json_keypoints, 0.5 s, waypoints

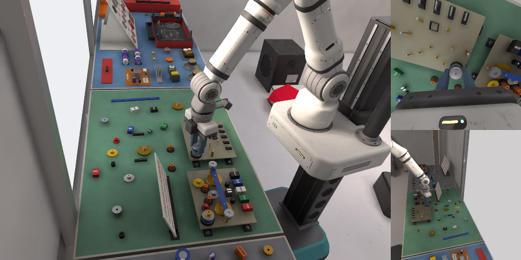R 505 3 61, 0 0 -100, -21 98 0, 30. Base. Camera 852 659 730, -35 -69 -63, -92 37 10
{"arm": {"points": [505.8, 2.9, 181.3, 510.5, -22.1, 61.3, 499.9, 27.2, 61.3]}, "base": [0.0, 0.0, 0.000]}

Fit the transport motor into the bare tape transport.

{"arm": {"points": [507.7, 4.5, 176.5, 509.3, -5.8, 56.5, 505.0, 14.2, 56.5]}}
